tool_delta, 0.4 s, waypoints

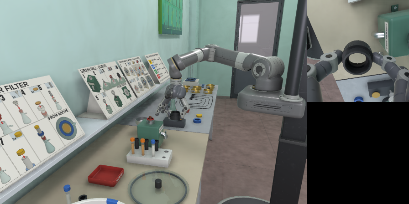R 113 404 1153, -1 100 1, -85 -1 52, 50, tips 0 -39 176, 30 99 175, 0 35 178, -30 95 176. Camera 1397, -1 28 96, 100 2 0

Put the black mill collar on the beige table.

R495451574501500578485t500521495i500500500m500470490r500500500
